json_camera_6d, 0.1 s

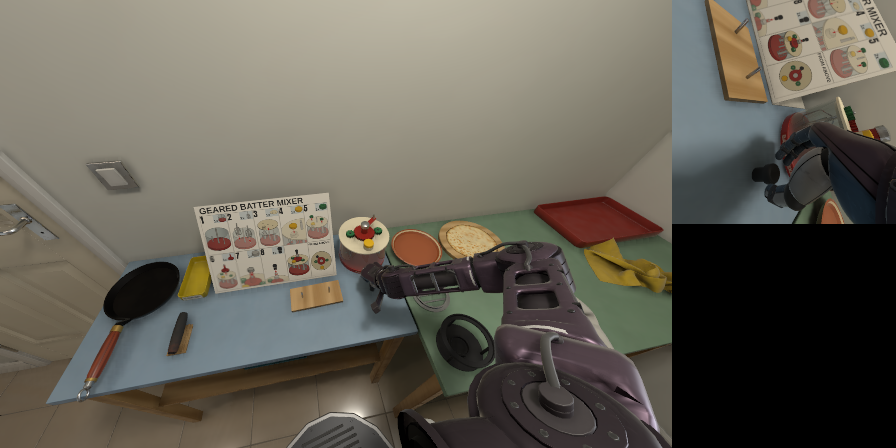R 123 197 750, 25 53 81, -65 -53 55, 31, tips 12 17 104, 20 60 106, 6 61 105, -8 34 55, -18 33 50. Base. Head -21 44. Camera 707, 0 -72 -70
{"arm": {"position": [0.123, 0.197, 0.750], "rotation": [-0.718, 0.664, -0.209, -0.649, -0.529, 0.547], "gripper": 0.031, "thumb": [0.012, 0.017, 0.104], "index": [0.020, 0.060, 0.106], "middle": [0.006, 0.061, 0.105], "ring": [-0.008, 0.034, 0.055], "little": [-0.018, 0.033, 0.050]}, "base": [0.000, 0.000, 0.000], "head": [-0.363, 0.769]}

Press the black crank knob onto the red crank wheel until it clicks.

{"arm": {"position": [0.123, 0.205, 0.757], "rotation": [-0.718, 0.664, -0.209, -0.649, -0.530, 0.545], "gripper": 0.022, "thumb": [0.012, 0.021, 0.105], "index": [0.020, 0.053, 0.106], "middle": [0.006, 0.056, 0.105], "ring": [-0.008, 0.034, 0.055], "little": [-0.017, 0.033, 0.050]}, "base": [0.000, 0.000, 0.000], "head": [-0.363, 0.769]}
